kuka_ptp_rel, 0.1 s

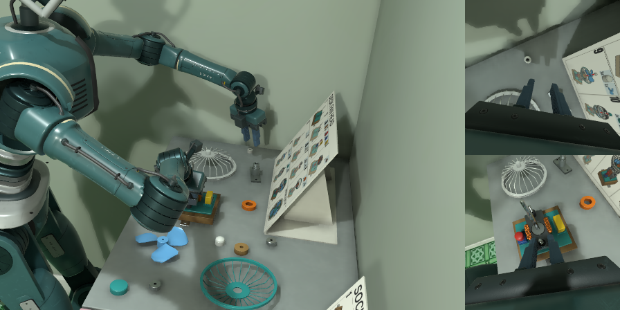R joints 67 32 -101 113 -138 39 -150, 392 42 76, 26 61 -75, 92 -39 0, 21. L joints 71 41 -84 67 -118 72 -112, 607 347 82, 24 19 -95, 62 -79 0, 33. Torso joints 443. Base. Camera 274 -1269 882, 15 87 -46, 99 -13 8

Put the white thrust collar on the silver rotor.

R: PTP_REL {A1 1.01, A2 0.55, A3 0.55, A4 1.23, A5 0.88, A6 1.01, A7 0.48}
L: PTP_REL {A1 -0.41, A2 -0.80, A3 0.22, A4 -4.88, A5 0.80, A6 -1.32, A7 -2.19}
